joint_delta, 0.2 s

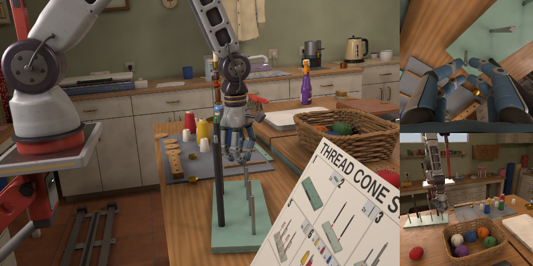R joints -2 42 117 0 20 141, 702 15 104, 1 0 -100, -76 -65 0, 9, tips 18 -13 146, 18 12 147, -18 9 146, -18 -9 145. Torso joints 523. Base. Camera 487 -947 458, 11 96 -27, 99 -14 -8

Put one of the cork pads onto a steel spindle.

R500448504500548500520t500489500i500511500m500513501r500486501
